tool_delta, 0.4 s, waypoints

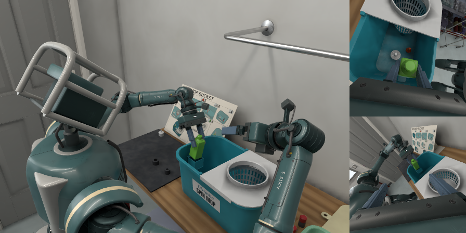R 189 394 656, -41 46 79, 89 39 23, 110. L 88 585 921, 26 83 -50, -80 -11 -59, 39. Base. Camera 810, -1 45 89, 100 2 0

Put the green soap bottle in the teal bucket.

R500500500 L499497505501502501497
